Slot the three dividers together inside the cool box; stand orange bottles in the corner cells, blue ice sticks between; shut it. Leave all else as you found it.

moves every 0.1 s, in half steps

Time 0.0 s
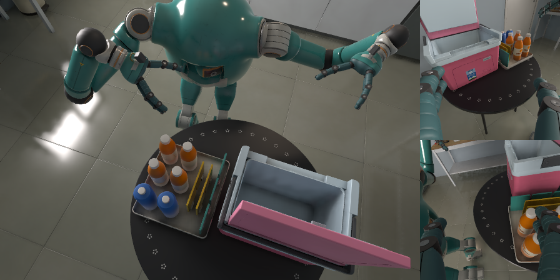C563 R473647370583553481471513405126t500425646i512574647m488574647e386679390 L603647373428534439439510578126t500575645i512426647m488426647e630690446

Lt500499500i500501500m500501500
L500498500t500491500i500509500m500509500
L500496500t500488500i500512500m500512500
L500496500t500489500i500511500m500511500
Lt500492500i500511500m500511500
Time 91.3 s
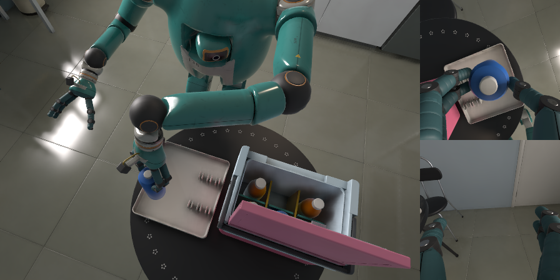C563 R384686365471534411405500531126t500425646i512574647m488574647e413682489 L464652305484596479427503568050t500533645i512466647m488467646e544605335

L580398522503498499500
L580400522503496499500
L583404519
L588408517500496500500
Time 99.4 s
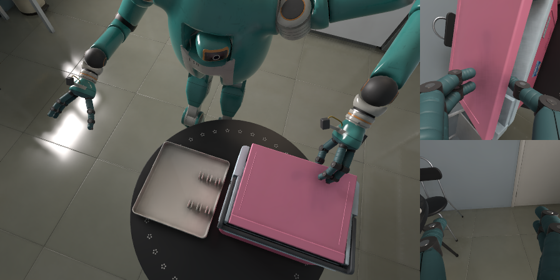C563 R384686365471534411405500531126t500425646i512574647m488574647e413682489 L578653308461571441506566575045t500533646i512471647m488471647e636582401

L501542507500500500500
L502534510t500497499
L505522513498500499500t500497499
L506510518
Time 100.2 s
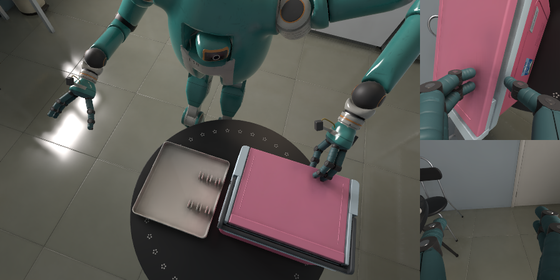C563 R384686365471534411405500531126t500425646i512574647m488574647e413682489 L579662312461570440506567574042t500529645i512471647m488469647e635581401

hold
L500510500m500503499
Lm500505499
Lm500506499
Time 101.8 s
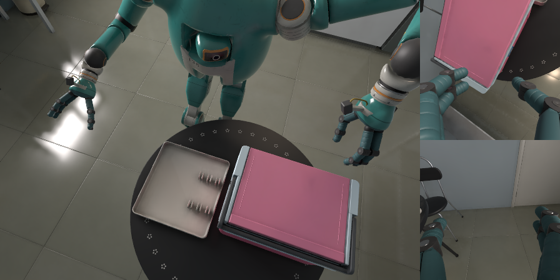C563 R384686365471534411405500531126t500425646i512574647m488574647e413682489 L586633316484592464495536593064t500541645i512460647m488460646e635580400

hold
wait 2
L501502498
hold
hold
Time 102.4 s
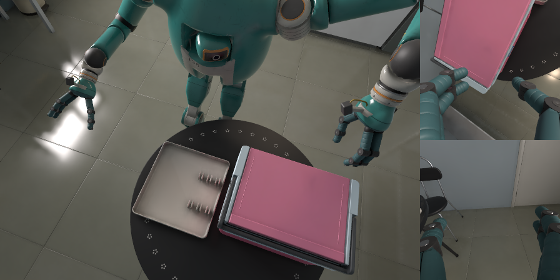C563 R384686365471534411405500531126t500425646i512574647m488574647e413682489 L586634315484592464495536593064t500541645i512460647m488460646e635580400

hold
hold
hold
hold
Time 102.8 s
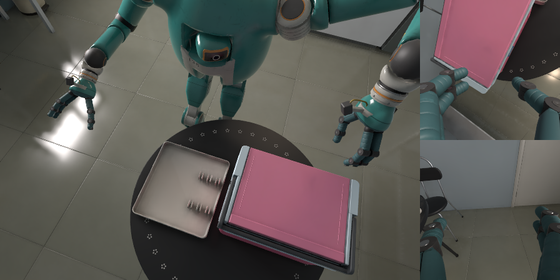C563 R384686365471534411405500531126t500425646i512574647m488574647e413682489 L586634315484592464495536593064t500541645i512460647m488460646e635580400

hold
hold
hold
hold
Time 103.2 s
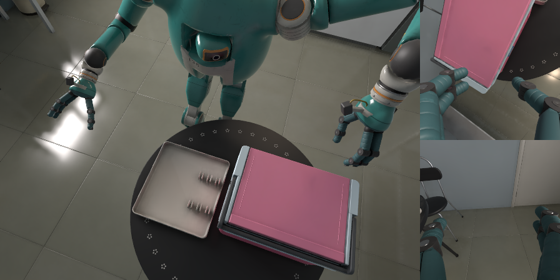C563 R384686365471534411405500531126t500425646i512574647m488574647e413682489 L586634315484592464495536593064t500541645i512460647m488460646e635580400

done
